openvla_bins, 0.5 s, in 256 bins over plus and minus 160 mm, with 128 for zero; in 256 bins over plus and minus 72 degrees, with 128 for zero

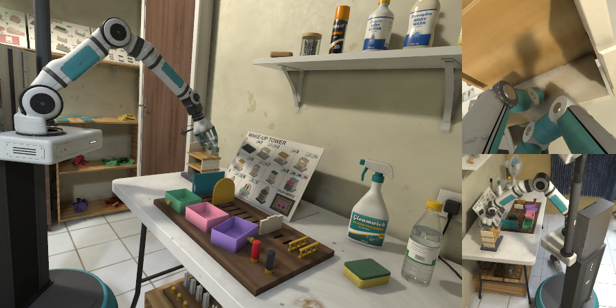R -101 -33 1332, 35 89 29, 71 -45 54, 13, tips 0 -5 144, -20 7 93, 10 17 150, -11 16 151, -96 -31 141. Base. Camera 1153, 10 -97 -20

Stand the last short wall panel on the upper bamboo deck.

128 128 128 128 128 128 56 128 123 130 128 128 128 131 131 127 124 133 127 133 129 130 128 128 128
